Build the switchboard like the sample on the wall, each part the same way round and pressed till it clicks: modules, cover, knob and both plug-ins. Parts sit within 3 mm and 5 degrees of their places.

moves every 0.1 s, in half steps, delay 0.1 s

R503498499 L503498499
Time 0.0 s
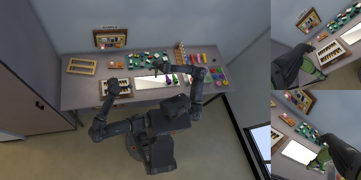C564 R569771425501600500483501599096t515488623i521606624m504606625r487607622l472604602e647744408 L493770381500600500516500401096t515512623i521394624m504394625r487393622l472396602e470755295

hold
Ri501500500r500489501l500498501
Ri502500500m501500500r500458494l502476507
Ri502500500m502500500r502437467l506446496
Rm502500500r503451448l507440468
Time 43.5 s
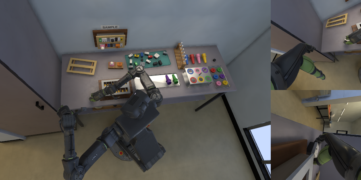C564 R445838391443570542441500420059t515510624i523584625m506583626r490541564l478540558e543800440 L421770328501600500563500422096t515512623i521394624m504394625r487393622l472396602e444755241

R551440554493532492500
R569458576489544490500
R580478589488550489500r500500501e569478523
R584488595485552490500l500499501
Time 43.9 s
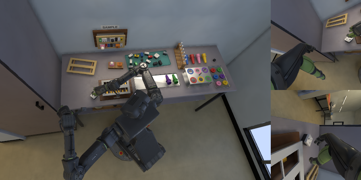C564 R454826402456575549425500433058t515510624i523584625m506583626r490541565l479540559e550792444 L421770327501600500563500422096t515512623i521394624m504394625r487393622l472396602e444755241

R582492594484554492500
R581490596483554493500
R583492597483554493500
R583492597482554495500e582488502
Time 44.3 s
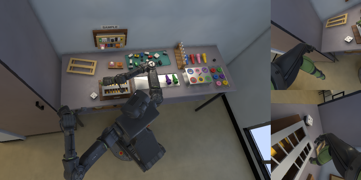C564 R473825422481583552405499468058t515510624i523584625m506583626r490541566l479539560e568790447 L421770328501600500563500422096t515512623i521394624m504394625r487393622l472396602e444756241

R584492598483554498500
R583492600483552498500
R584494598482552500500
R586492599483554502500
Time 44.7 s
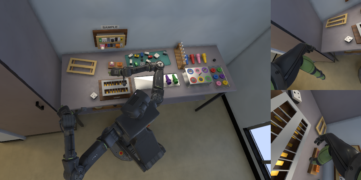C564 R491824443503590544400500507058t515510624i523584625m506583626r490541566l479539560e585789446 L421770328501600500563500422096t515512623i521394624m504394625r487393622l472396602e444756241

R586490599484552505500e567494483
R584492598486552506500e562492480
R586492599485554508500
R586492599486554511500
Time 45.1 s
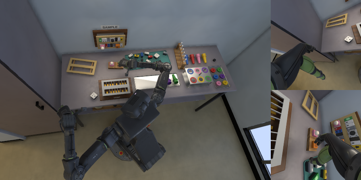C564 R510822464514595528411500545058t515510624i523584625m506583626r490541566l479539560e600788443 L421770328501600500563500422096t515512623i521394624m504394625r487393622l472396602e444756241

R587492597487552511500
R587492597489552512500
R589494598489552512500
R588494595491552513500
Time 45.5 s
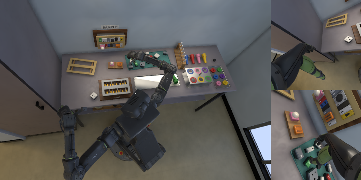C564 R529821485514598512436500577058t515510624i523584625m506583626r490541566l479539560e609788439 L421770328500600500563500422096t515512623i521394624m504394625r487393622l472396602e444756241

R588494595493552514500e514494494
R586498594494552515500e511496497
R581504587497548514500e502500501
R555526560499534511500e503506499
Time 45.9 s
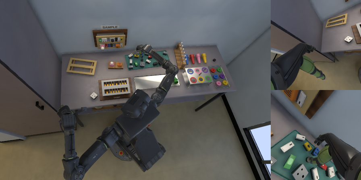C564 R545820502507600502465501594058t515510624i523584625m506583626r490541566l479539560e613788437 L421770328500600500563500422096t515512623i521394624m504394625r487393622l472396602e444756241

R527540530502518505500
R508532511
hold
hold
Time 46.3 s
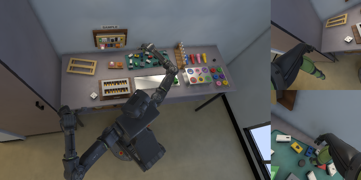C564 R556827514500600500487500599058t515510624i523584625m506583626r490541566l479539560e613789437 L421770328500600500563500422096t515512623i521394624m504394625r487393622l472396602e444756241

R499498497
hold
hold
hold
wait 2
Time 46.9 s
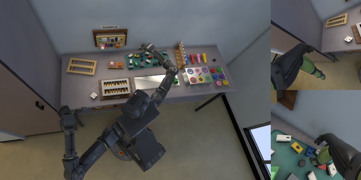C564 R556827514500600500486500599058t515510624i523584625m506583626r490541566l479539560e613789437 L421770328500600500563500422096t515512623i521394624m504394625r487393622l472396602e444756241

R496498498
hold
hold
hold
R502514501498500499500t500504500i500498500m500498499l500500499
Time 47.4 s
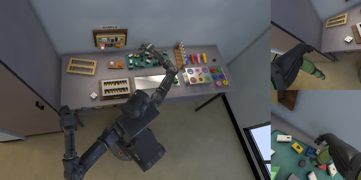C564 R555827514500600500486500599058t515510624i523584625m506583626r490541566l479539560e613789437 L421770328500600500563500422096t515512623i521394624m504394625r487393622l472396602e444756241

R503530504t501508500i500496500m500496499r500500498l500501498
R501534503t500503500i500498500m500498500r499500500l500501500
R499528502t500498500m501501500l500500501
R500520500r500500501
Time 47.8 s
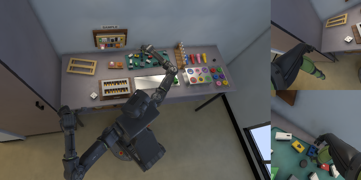C564 R555833514501600499486501599050t515515624i523581625m506581625r490540565l479539559e613791437 L421770328500600500563500422096t515512623i521394624m504394625r487393622l472396602e444756241

R499512497
R499506497
hold
hold
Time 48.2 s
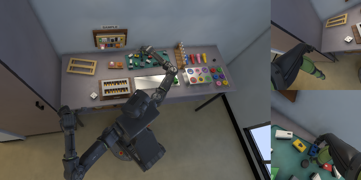C564 R555836514501600500486501599055t515512624i523581625m507582625r490540566l478539560e613791437 L421770328500600500563500422096t515512623i521394624m504394625r487393622l472396602e444756241

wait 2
R500496500t500512500i501488500m500488500
R501496503
Rt500512500i500488500m500488500
Rt501508499i499497499m499498499l501500499
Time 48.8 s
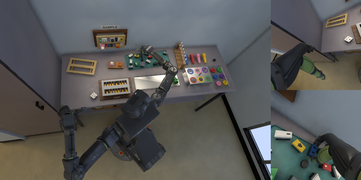C564 R556835514501600499486501599042t515517625i524574626m507575625r490540566l478539560e613791437 L421770328500600500563500422096t515512623i521394624m504394625r487393622l472396602e444756241

Rt503528493i498489497m499491496r500500497l501500498
Rt505544483i498481494m499483492l501500497
Rt505546481i498476493m499479492r500500497
R499494497t505546480i497473492m499476491r500500497l501500497
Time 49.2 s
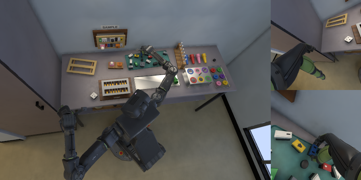C564 R556835514500600499486501599040t515520624i524574625m506575625r490540564l479539557e613791437 L421770328500600500563500422096t515512623i521394624m504394625r487393622l472396602e444756241

R499472497r500500497
R497444496500498500500r500500497l500500498
R493416487500492500500r500500497l500500498
R486400475500480500500
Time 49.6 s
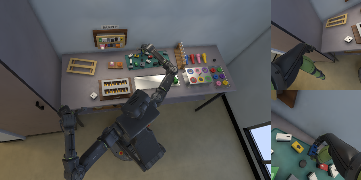C564 R555828514500600499485501599039t515520624i523574625m506575625r490540560l479539555e613790437 L421770328500600500563500422096t515512623i521394624m504394625r487393622l472396602e444756241

R469422448500458500500r500501497l500501498
R454456424500438500500
R446482413500430500500
R443492410500426500500r499501499l500501499
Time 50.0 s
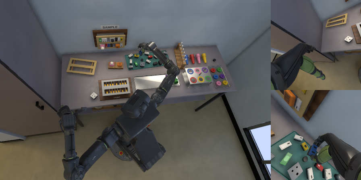C564 R548814501501600500452500588039t515520624i523574625m506575625r491541557l479540552e615787435 L421770328500600500563500422096t515512623i521394624m504394625r487393622l472396602e444756241

R445498411500426500500e511498492
R444498412497426501500e502496496
R442496411497424501500t504546480r500502499l500501499e493498505
R442498411500426500500e484500510 Le502500501
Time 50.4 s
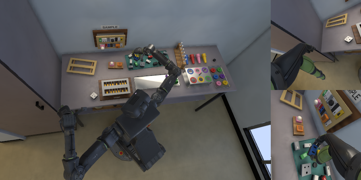C564 R536813482501600500413500550039t515520624i523574625m506575625r490542557l478541551e618787434 L421770328500600500563500422096t515512623i521394624m504394625r487393622l472396602e444755241

R441498409500426500500
R443496410497426501500
R443496410497424501500
R442498411498426499500
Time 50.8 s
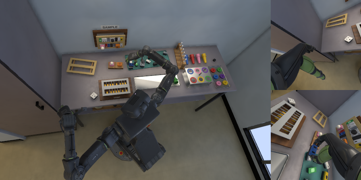C564 R524812463500600501400500496039t514520624i523574625m506575625r490543556l478542551e613787437 L421770328500600500563500422096t515512623i521394624m504394625r487393622l472396602e444755241

R442498411500426500500
R443498410499426502500e431500529
R445498411498428499500
R445494411498428499500
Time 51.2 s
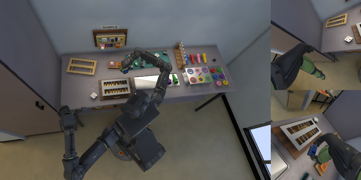C564 R512812443500600501418500443039t514520624i523574625m506575625r490543556l478542551e599788443 L421770328500600500563500422096t515512623i521394624m504394625r487393622l472396602e444756241

R445494411500426500500
R445496411500426500500
R445496411500426500500e386494506
R445498411498428499500
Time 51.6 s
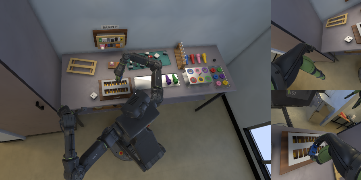C564 R500811424500600500460500408039t514520624i523574625m506575625r490543556l478542551e578789447 L421770328500600500563500422096t515512623i521394624m504394625r487393622l472396602e444756241

R448502414498430499500
R452512419499434502500
R469528443499454502500
R486540470500476500500
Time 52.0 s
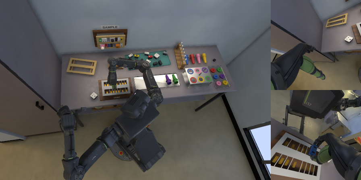C564 R488813406500600500510500401039t514520624i523574625m506575625r490543556l478542551e552789444 L421770327501600500563499422096t515512623i521394624m504394625r487393622l472396602e444755241

R497530492
hold
hold
hold
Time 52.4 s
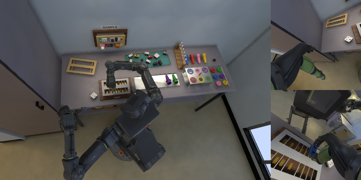C564 R487818404500600500516500401039t514520624i523574625m506575625r490543556l478542551e547792443 L421770328500600500563500422096t515512623i521394624m504394625r487393622l472396602e444755241

R501498498
hold
hold
hold
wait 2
